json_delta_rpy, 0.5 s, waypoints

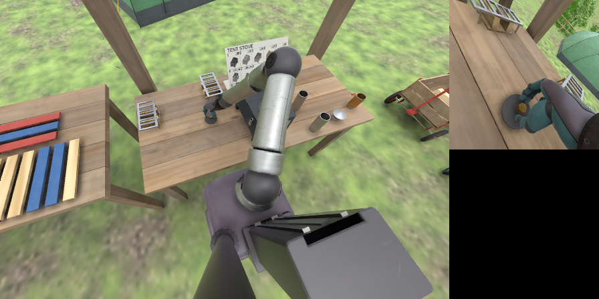R 605 23 34, 0 1 -100, 86 51 0, 33, tips 15 23 124, 24 71 125, 6 71 125, -10 40 66, -21 39 60. Base. Camera 1 133 801, 41 -14 -90, -32 -95 0

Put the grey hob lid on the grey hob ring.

{"arm": {"position": {"x": -0.2, "y": 0.4, "z": 0.3}, "grip": 0.18, "thumb": {"thumb_x": 0.2, "thumb_y": 7.5, "thumb_z": 0.0}, "index": {"index_x": 0.0, "index_y": -6.2, "index_z": 0.0}, "middle": {"middle_x": 0.0, "middle_y": -10.1, "middle_z": 0.0}, "little": {"little_x": -0.1, "little_y": 0.3, "little_z": -0.2}}}
